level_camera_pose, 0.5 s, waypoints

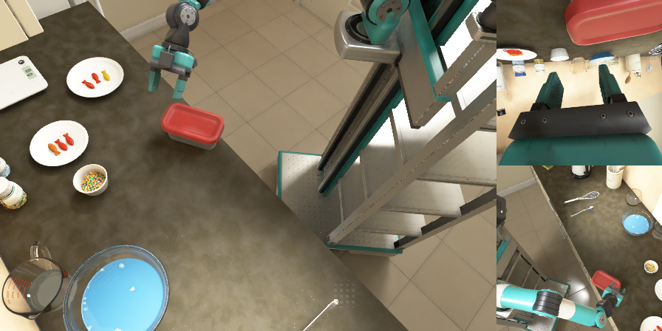R -165 645 571, -23 65 -73, 96 0 -29, 58. Camera 1696, 7 87 48, 100 -8 0
R459661393477565427596500471058

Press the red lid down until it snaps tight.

R462648405478565428596500470084
